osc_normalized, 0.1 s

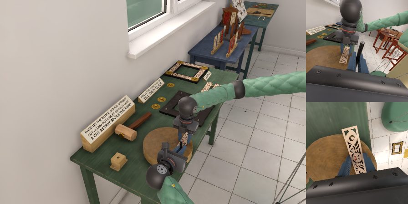R 685 171 845, 0 0 -100, -100 -2 0, 36. L 635 324 950, -2 -99 -17, -100 2 0, 8. Base. Camera 375 1005 1688, 42 -71 -57, -86 -50 -1

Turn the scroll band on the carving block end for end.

[0.000, 0.001, -0.002, 0.000, 0.000, 0.000, 0.38, 0.000, 0.000, 0.000, 0.000, 0.000, 0.000, 1.00, 0.000, 0.000, 0.000]
